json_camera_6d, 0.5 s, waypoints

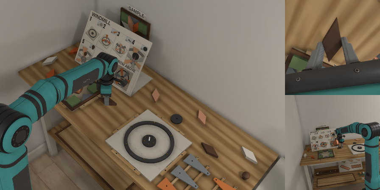R -170 22 1511, -6 70 71, 3 71 -70, 37. Camera 1176, 7 -70 -71
{"arm": {"position": [-0.170, 0.022, 1.511], "rotation": [0.998, 0.025, 0.065, 0.027, 0.714, -0.700], "gripper": 0.037}}

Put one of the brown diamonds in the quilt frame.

{"arm": {"position": [-0.278, -0.048, 1.572], "rotation": [0.998, 0.036, 0.060, 0.016, 0.719, -0.695], "gripper": 0.031}}
